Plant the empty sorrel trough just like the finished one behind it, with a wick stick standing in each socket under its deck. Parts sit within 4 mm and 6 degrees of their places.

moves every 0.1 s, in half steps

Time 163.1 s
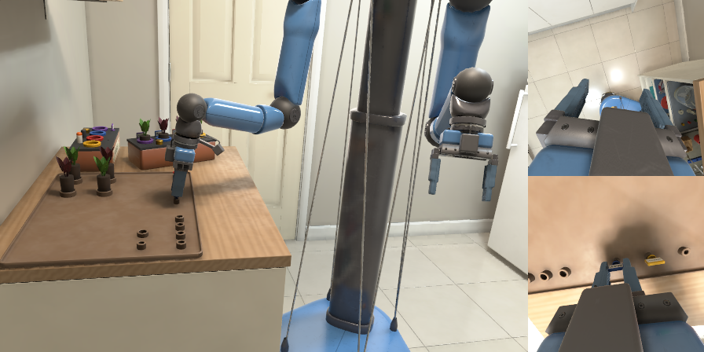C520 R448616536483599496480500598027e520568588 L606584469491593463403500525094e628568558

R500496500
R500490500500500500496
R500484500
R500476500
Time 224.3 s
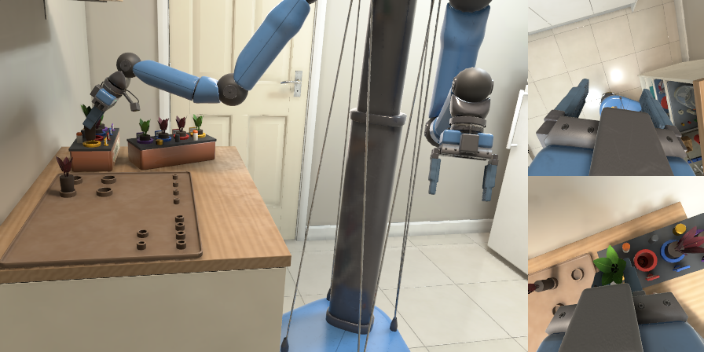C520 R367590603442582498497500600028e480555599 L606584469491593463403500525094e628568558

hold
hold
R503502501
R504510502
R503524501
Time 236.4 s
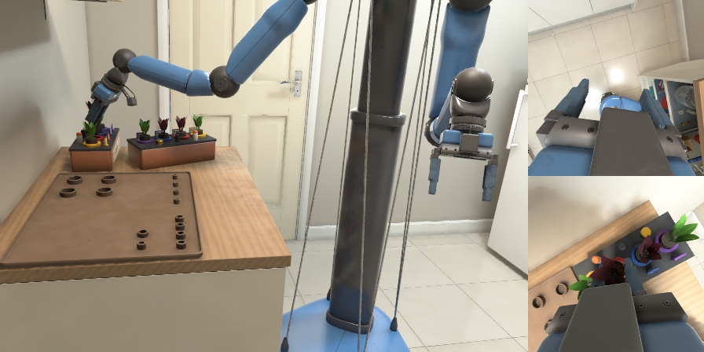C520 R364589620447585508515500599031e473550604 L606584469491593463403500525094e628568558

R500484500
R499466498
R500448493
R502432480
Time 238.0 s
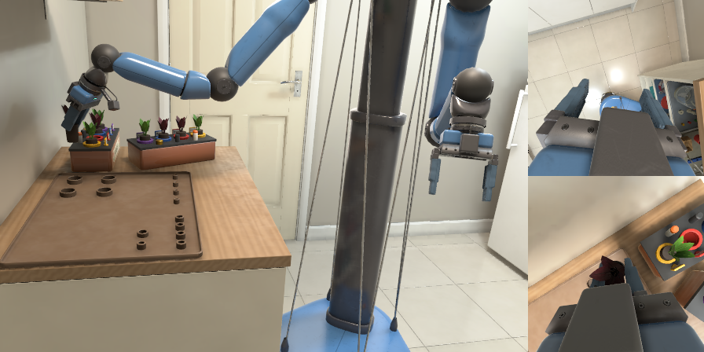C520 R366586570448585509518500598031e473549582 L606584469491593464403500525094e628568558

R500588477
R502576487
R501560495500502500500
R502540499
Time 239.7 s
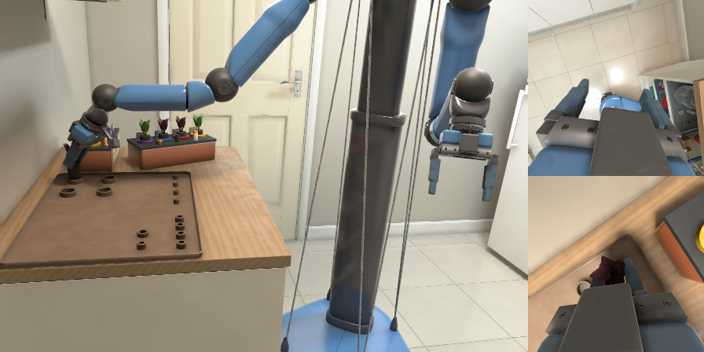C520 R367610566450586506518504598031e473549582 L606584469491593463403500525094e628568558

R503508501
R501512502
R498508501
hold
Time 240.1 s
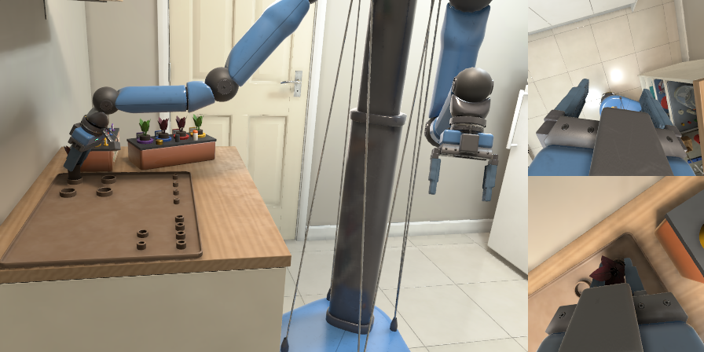C520 R367612566450586506518504598031e473549582 L606584469491593463403500525094e628568558

hold
hold
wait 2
R500494500
R500488500
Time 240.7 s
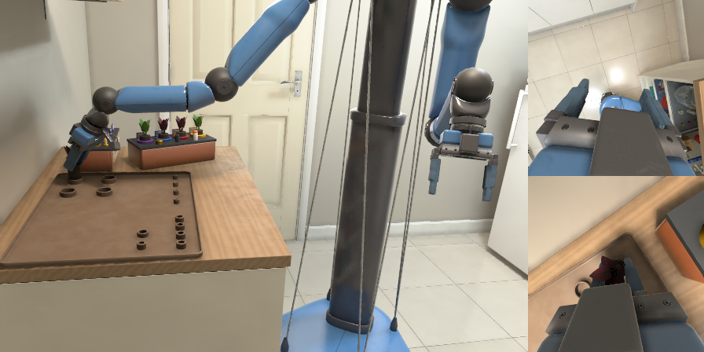C520 R367612566450586506518504598031e473549582 L606584469491593463403500525094e628568558

R500482500
R501474502
R501454502
R500432504
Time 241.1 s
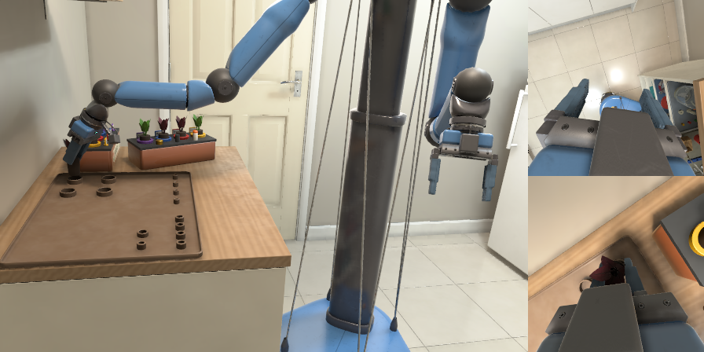C520 R367605567449586506518504598031e474549582 L606584469491593463403500525094e628568558

R500414512
R501404521502500499500
R499402538
R497408553502500499500
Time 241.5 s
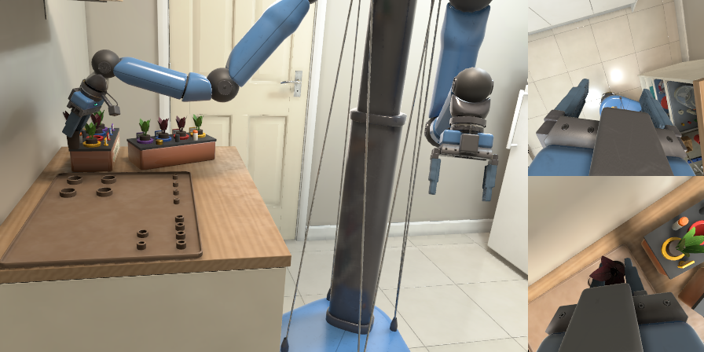C520 R367585571450586506518503598031e473549584 L606584469491593464403500525094e628568558

R496424572503500501500
R497440585
R496454595502500499500
R495466601
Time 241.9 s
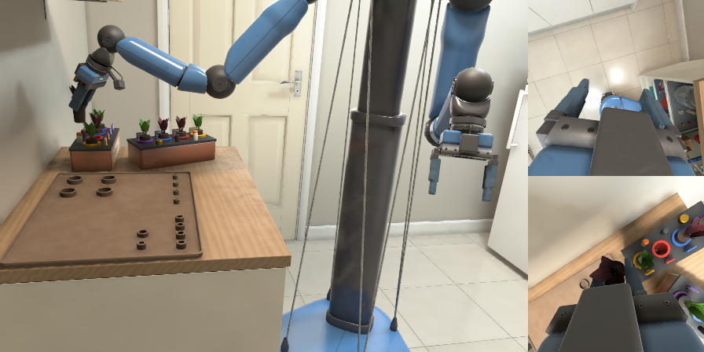C520 R366572586449586507518502598031e470548591 L606584469491593464403500525094e628568558

R497480604502500499500
R497494604503500501500
R497510597503500501500
R497528585
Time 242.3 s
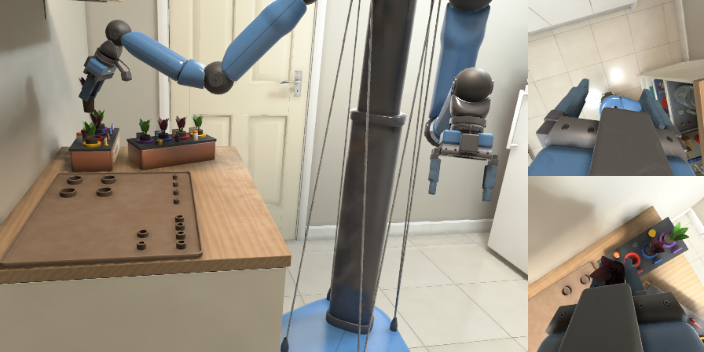C520 R365570611450586508518501598031e469546600 L606584469491593463403500525094e628568558

R497548558
R498562529
R500568512503500501500
R501562502
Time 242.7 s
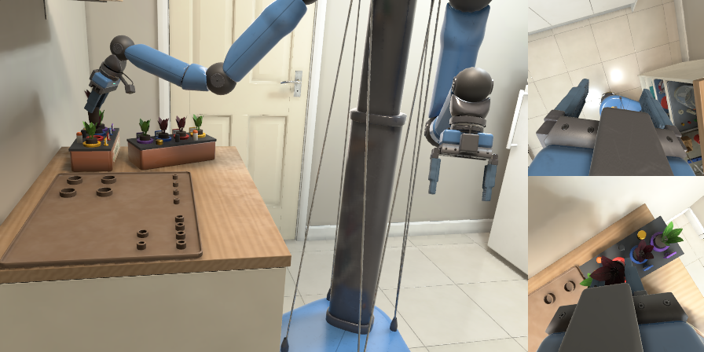C520 R364582620450586509518500598031e471548604 L606584469491593463403500525094e628568558

R501546497
R501526497
R502512499
hold
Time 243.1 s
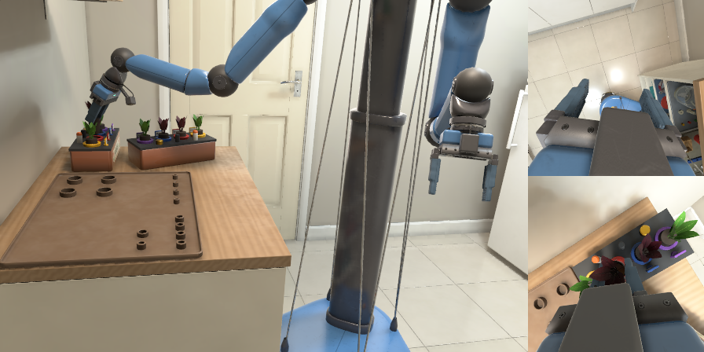C520 R364590620450586509518500598031e472549603 L606584469491593463403500525094e628568558

hold
R500498500
hold
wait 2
R498504501496500500500
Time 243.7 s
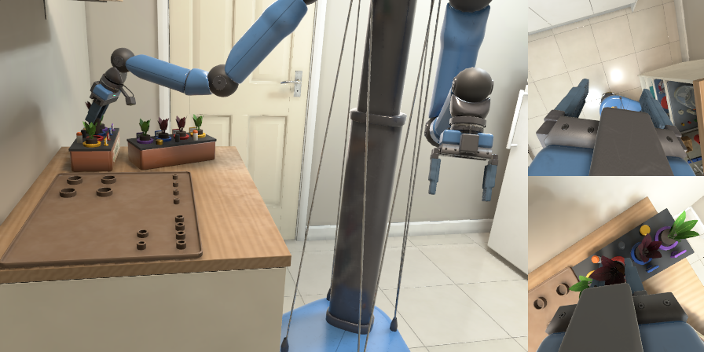C520 R364590620450586509518500598031e472549603 L606584469491593463403500525094e628568558

R497510499491500501500
R498520501
R500530500497500502500
R500534500498500501500
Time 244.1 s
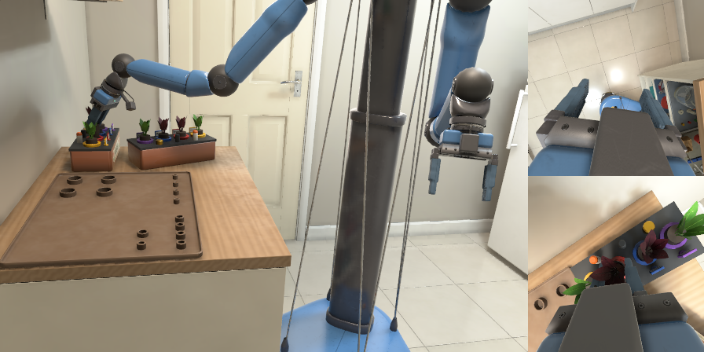C520 R364595620449586505518504598031e472549604 L606584469491593463403500525094e628568558

R500530500
R500524500
R503520501
R502512499
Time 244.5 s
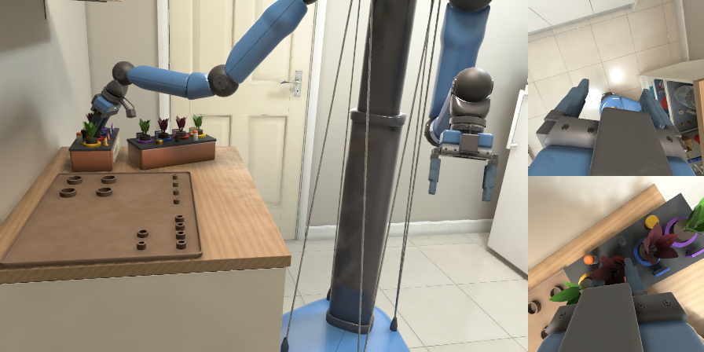C520 R364600620449586505518504598031e472549604 L606584469491593463403500525094e628568558

R500508500
R500504500
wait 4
R500498500500500500510
hold
hold
hold
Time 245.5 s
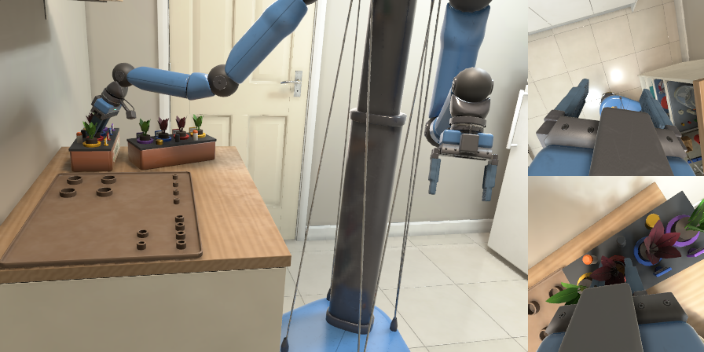C520 R364601620449586505518504598031e472549604 L606584469491593463403500525094e628568558

hold
hold
hold
hold
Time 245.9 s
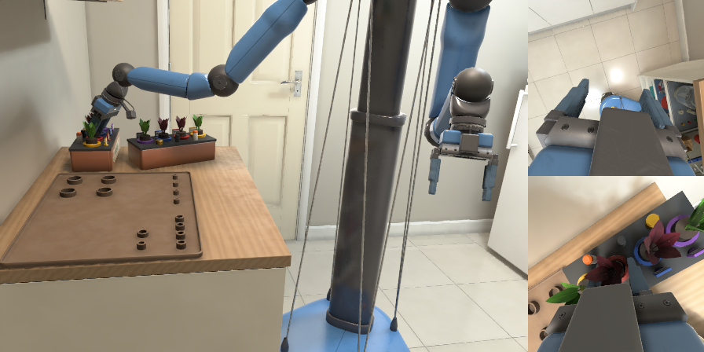C520 R364601620449586505518504598041e472549604 L606584469491593463403500525094e628568558

R504492500
R513476499
R522456498
R531438498
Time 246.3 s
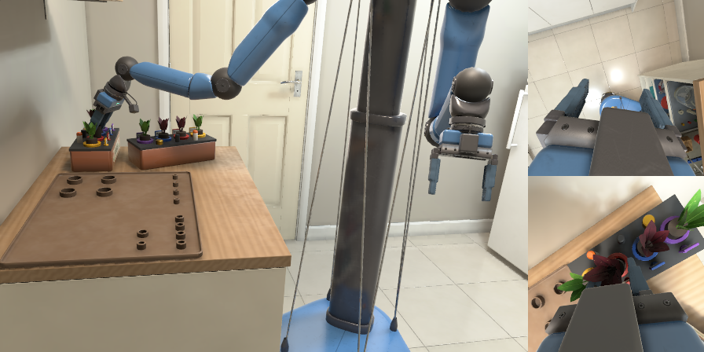C520 R367594619449586505518504598041e475551604 L606584469491593463403500525094e628568558

R547436493
R566448489502500499500
R576458487503500498500
R580462485503500498500
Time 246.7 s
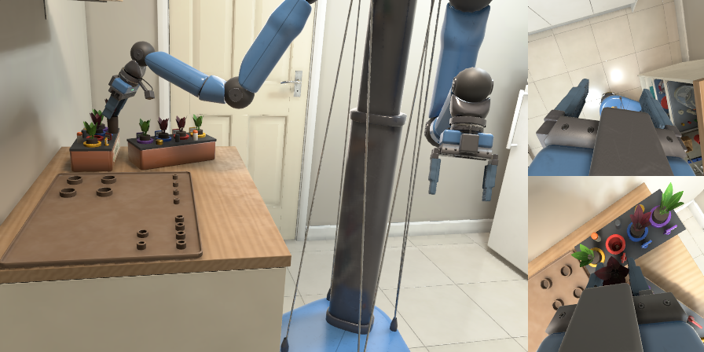C520 R379584618449586506518503598041e484557602 L606584469491593463403500525094e628568558

R577464485503500498500
R572466488503500498500
R561472489
R550478491
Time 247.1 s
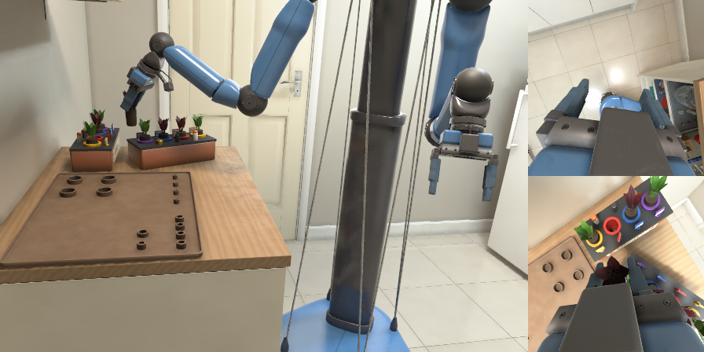C520 R396576615450586508518501598041e495562600 L606584469491593463403500525094e628568558

R537484492501500497500
R523488496
R511494498502500499500
hold
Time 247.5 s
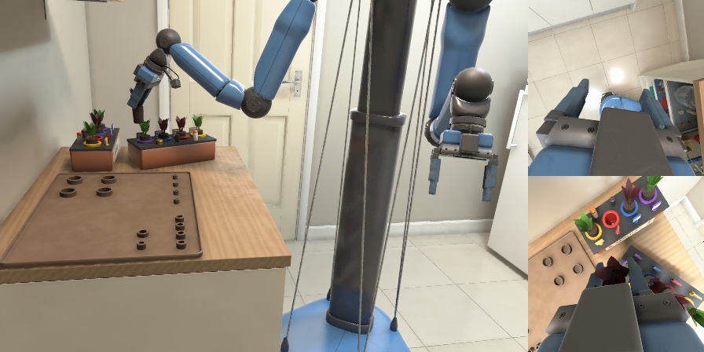C520 R401574614451587509518500598041e498563599 L606584469491593463403500525094e628568558

hold
R500500500
hold
R501498497
R499498494
R496498486
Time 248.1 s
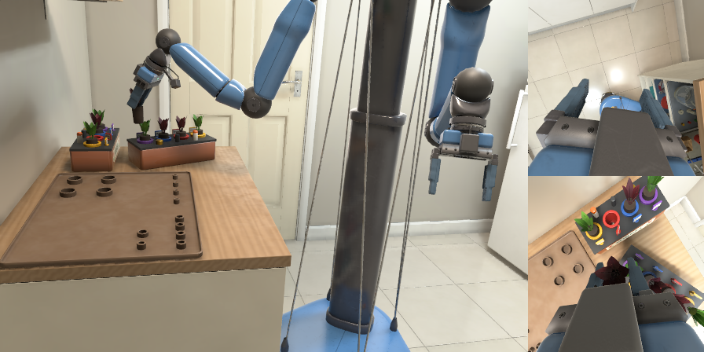C520 R401574613451587509518500598041e498563599 L606584469491593463403500525094e628568558

R494500478
R491500468
R488500460501500502500
R488502456
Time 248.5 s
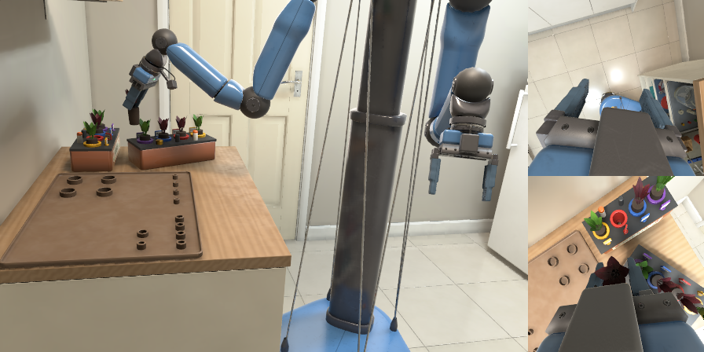C520 R399574607450586509518500598041e497563597 L606584469491593463403500525094e628568558

R487504450
R485506446501500502500
R482510443
R481514441501498502500
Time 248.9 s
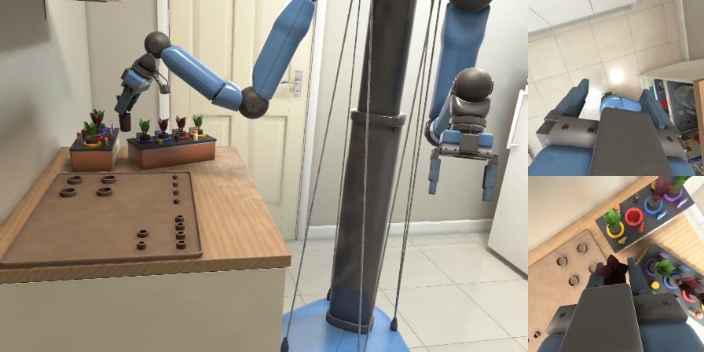C520 R396575595450586510518499598041e496563593 L606584469491593463403500525094e628568558

R481518441
R483526440499500503500
R485532444
R487538450501500502500
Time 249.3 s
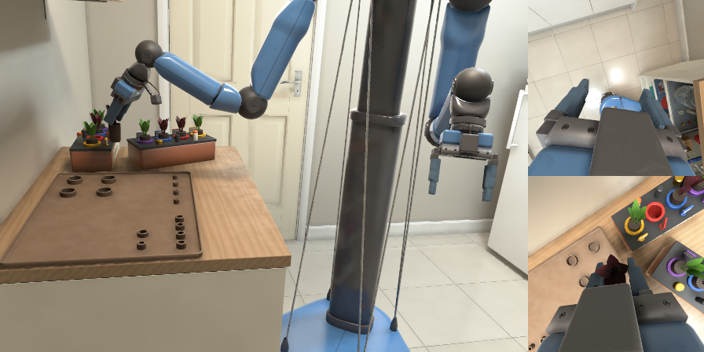C520 R392581582449585510518499598041e495562589 L606584469491593463403500525094e628568558

R488544456502500503500
R490548464
R494550474
R496548481501500502500
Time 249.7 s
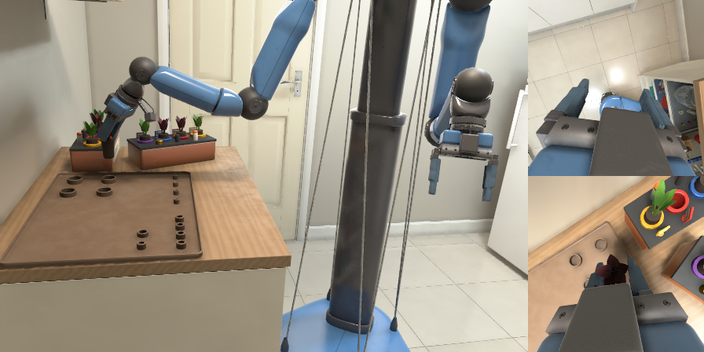C520 R390591574447584511518498598041e495562587 L606584469491593464403500525094e628568558

R497544488
R499538491
R500534496
R500526500
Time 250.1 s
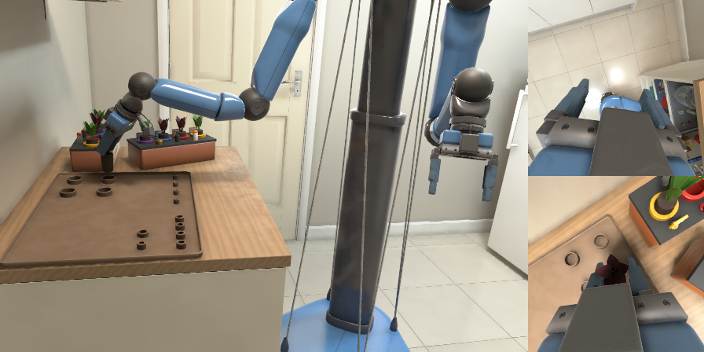C520 R389601572447584512518498598041e497562586 L606584469491593463403500525094e628568558

R500514500501498502500
R500508500
hold
hold
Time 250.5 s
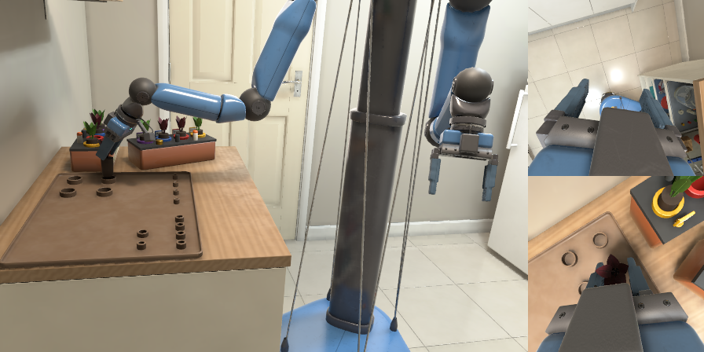C520 R389603572446583512517497598041e497563587 L606584469491593463403500525094e628568558

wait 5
R501502502
R501504502
R501512502
R501516502
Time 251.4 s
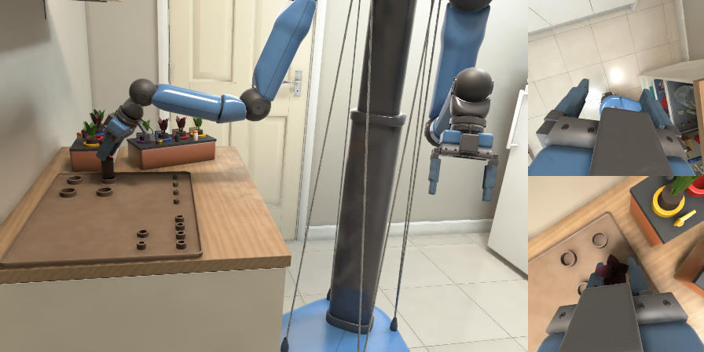C520 R389604572446583512517497598041e497563587 L606584469491593463403500525094e628568558

R501516502
R500512500
R500508500
R500504500
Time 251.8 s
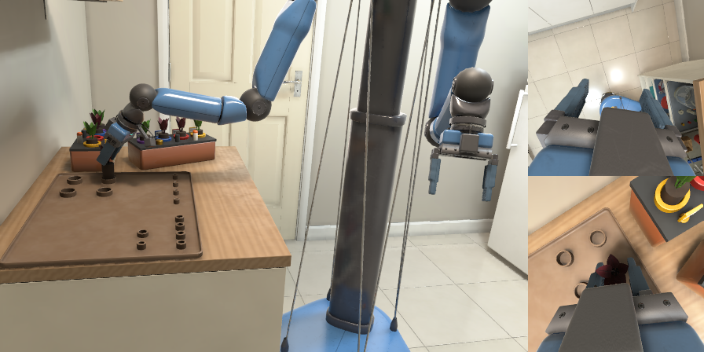C520 R389607572446584512517497598041e498563587 L606584469491593463403500525094e628568558

hold
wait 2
R500500500500500500507
hold
hold
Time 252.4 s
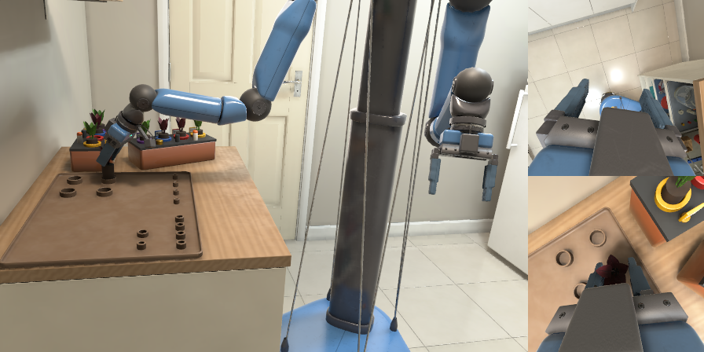C520 R389608572446583512517497598048e498563587 L606584469491593463403500525094e628568558

hold
hold
hold
hold
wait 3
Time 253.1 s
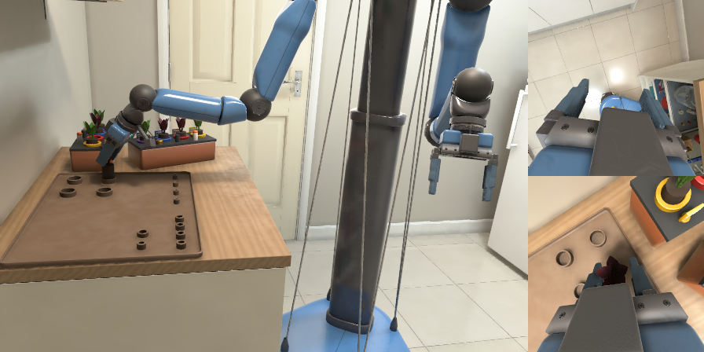C520 R389608572446583512517497598048e498563587 L606584469491593463403500525094e628568558

R505504497498510501500
R510510494497520502500
R510518494497522502500
R505520497497518502500
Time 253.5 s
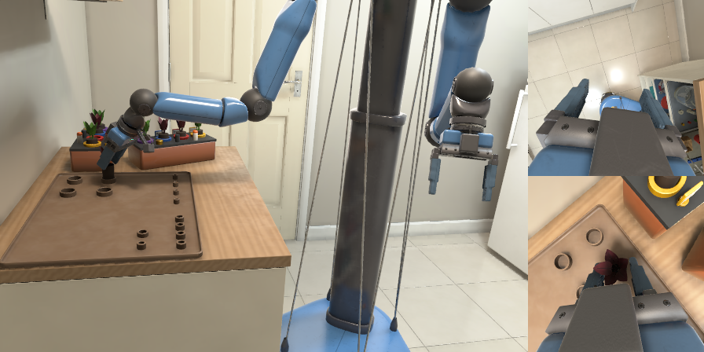C520 R391611571447583517530500595048e498563586 L606584469491593463403500525094e628568558

R500516500498510501500
R498510501
R498504501
hold
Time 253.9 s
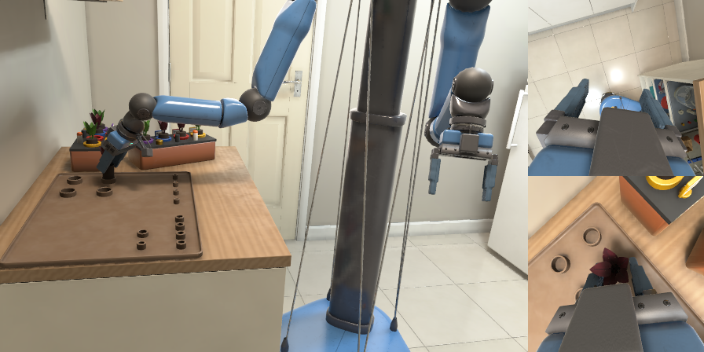C520 R390613571447583518533500595048e498563585 L606584469491593463403500525094e628568558

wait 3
R500500500500500500497
hold
hold
R500498500500500500496
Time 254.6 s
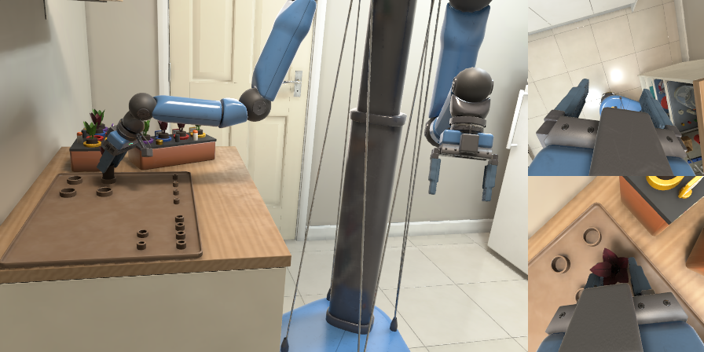C520 R390613571447583518533500595045e497563585 L606584469491593463403500525094e628568558

hold
R500498500500500500497
hold
R500500500500500500497
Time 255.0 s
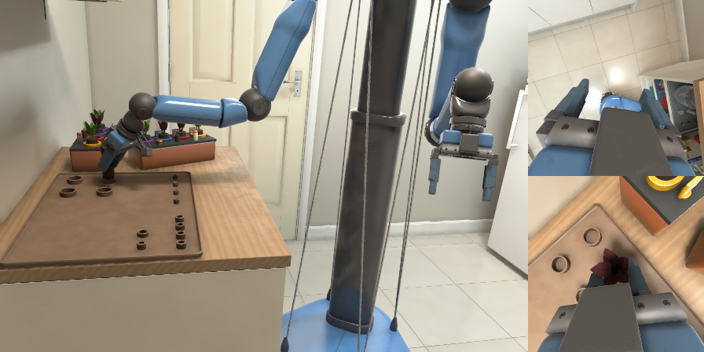C520 R390612571447583518533500595040e497563585 L606584469491593463403500525094e628568558

hold
R500500500500500500497
hold
R500500500500500500497
hold
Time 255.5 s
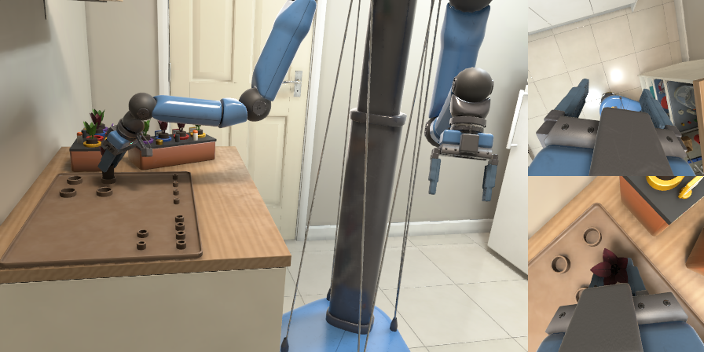C520 R390612571447583518533500595033e497563585 L606584469491593463403500525094e628568558

hold
R500500500500500500496
R500500500500500500509
R501500502500500500497
R501500502500500500496
R500500500500500500509
hold
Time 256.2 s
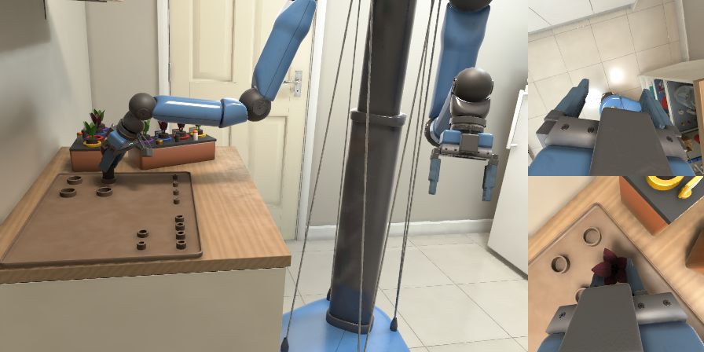C520 R390613571447583518533500595032e497563585 L606584469491593463403500525094e628568558

R500498500500500500509
R500498500500500500497
hold
hold
R500494500500500500509
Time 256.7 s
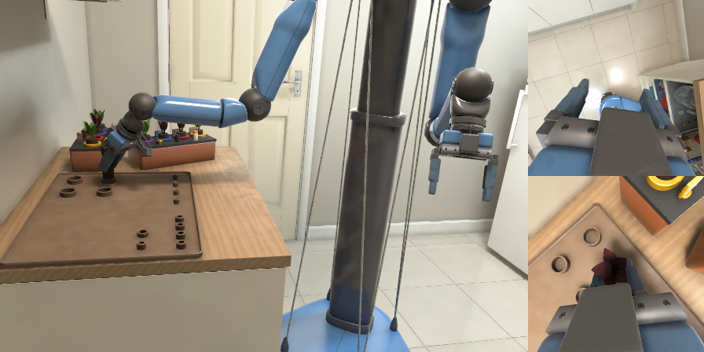C520 R390612571447583518533500595032e497563585 L606584469491593463403500525094e628568558

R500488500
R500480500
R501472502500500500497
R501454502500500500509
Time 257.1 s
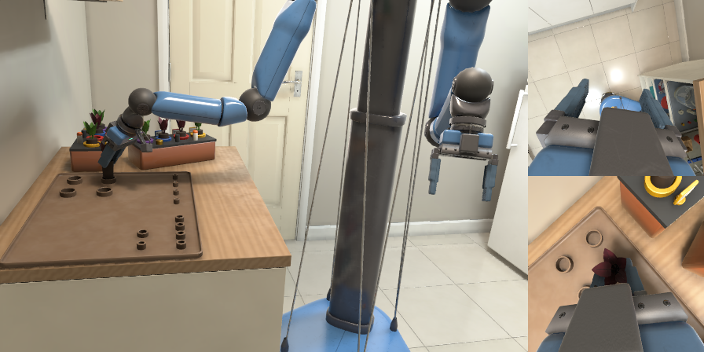C520 R390608571447583518533500595031e497563585 L606584469491593463403500525094e628568558

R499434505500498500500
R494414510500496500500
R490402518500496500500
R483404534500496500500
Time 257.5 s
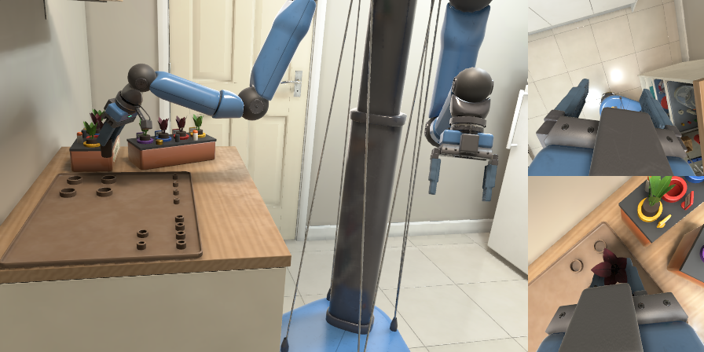C520 R389590573447583517530500595032e495562585 L606584469491593463403500525094e628568558

R476412547500496500509
R468424561500496500500
R461436572500494500509
R456450582501494502500
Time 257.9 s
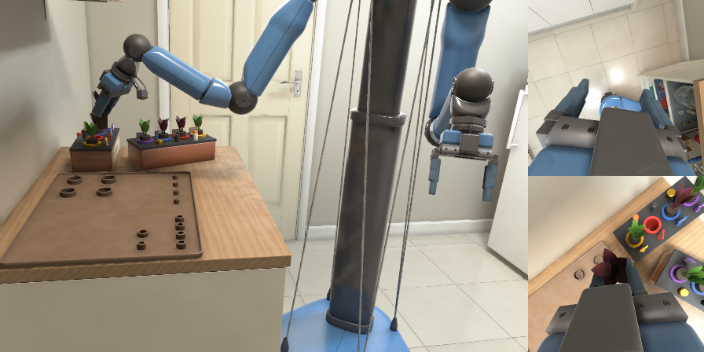C520 R384575584446583515527500596032e486558589 L606584469491593464403500525094e628568558

R454462588501494502500
R454476590
R454488590500496500500
R454506588500494500500
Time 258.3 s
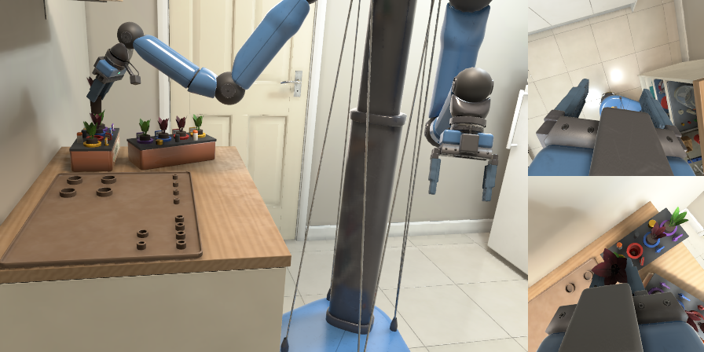C520 R372568606446583512523500597032e476552597 L606584469491593463403500525094e628568558

R459524580
R468550561501496502500
R479570538
R490572518501498502500
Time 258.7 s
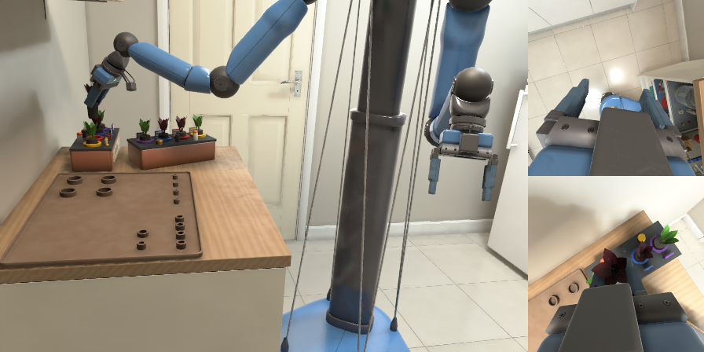C520 R364578619445583511520500598032e473550603 L606584469491593463403500525094e628568558

R498566504
R502548496
R502528496
R502512499
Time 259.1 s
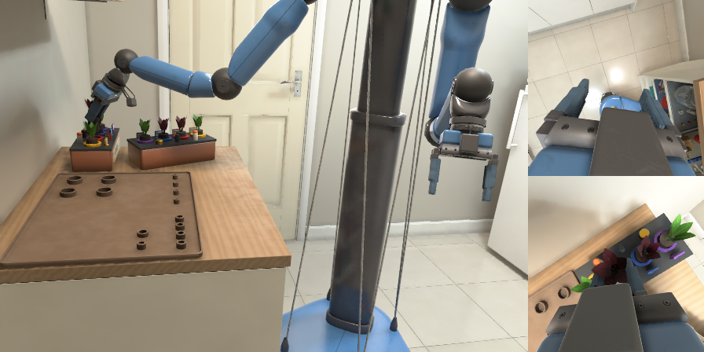C520 R364589620445583511519500598032e475551603 L606584469491593464403500525094e628568558

hold
hold
hold
hold
R504504500
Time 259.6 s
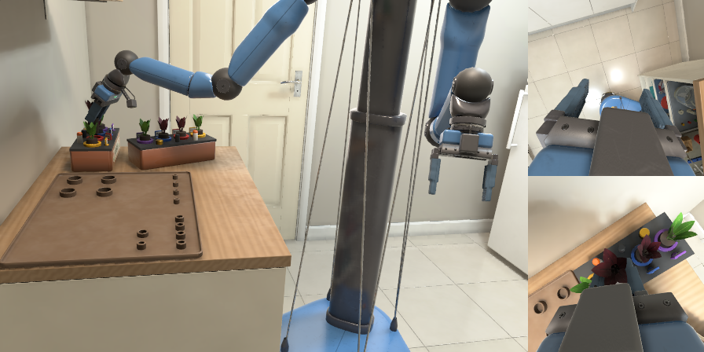C520 R364589620445583511519500598032e475551603 L606584469491593463403500525094e628568558

R504512500
R503524501
R502534499
R500536500
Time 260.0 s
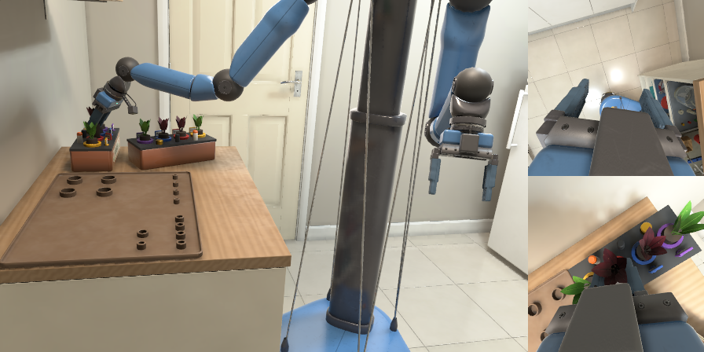C520 R365595620445583511519500598032e476552603 L606584469491593463403500525094e628568558

R500530500
R500524500
R502520499
R500512500
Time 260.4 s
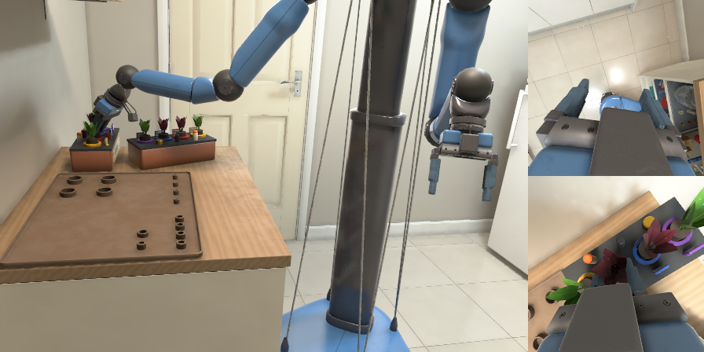C520 R365601620445582511519500598032e476552603 L606584469491593463403500525094e628568558

R500508500
hold
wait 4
R501498502500500500512
hold
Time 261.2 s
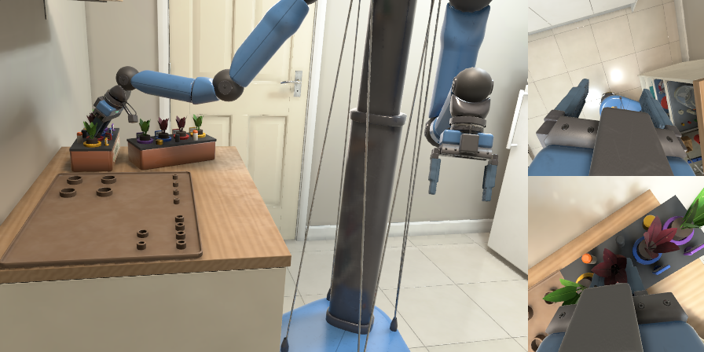C520 R365601620445583511519500598032e476552603 L606584469491593463403500525094e628568558

hold
hold
hold
hold
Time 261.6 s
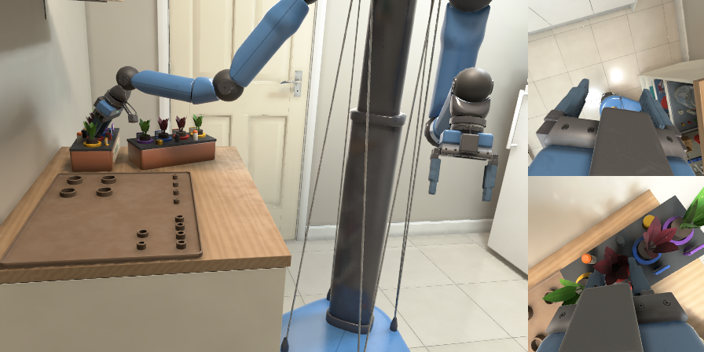C520 R365601620445583511519500598044e476552603 L606584469491593463403500525094e628568558

hold
hold
hold
R501500502
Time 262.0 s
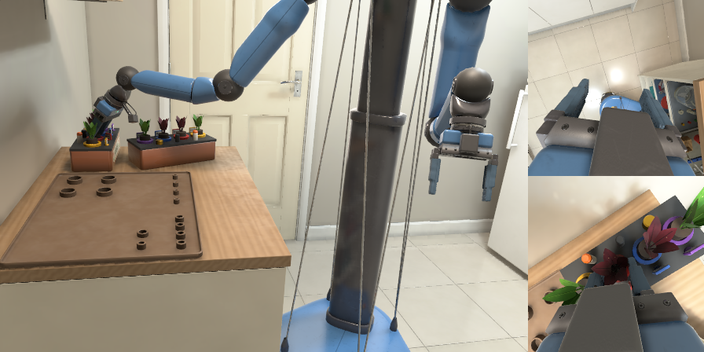C520 R365601620445583511519500598044e476552603 L606584469491593463403500525094e628568558

hold
hold
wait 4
R504494500
R511486498
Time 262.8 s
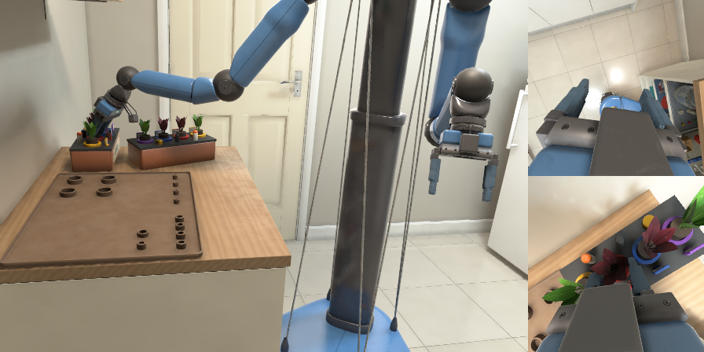C520 R365601620445583511519500598044e477552603 L606584469491593463403500525094e628568558

R520476498
R526468496
R532460495
R535458496499496498500
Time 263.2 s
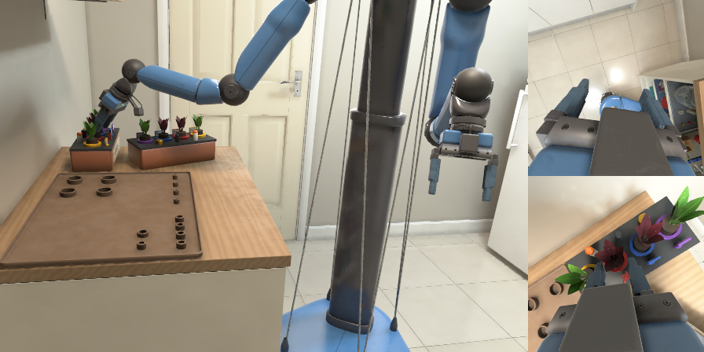C520 R370594619445583511519500598044e482555602 L606584469491593463403500525094e628568558

R523472500500484496500
R511492507500472493500
R504500511499466491500
R503502510499464491500
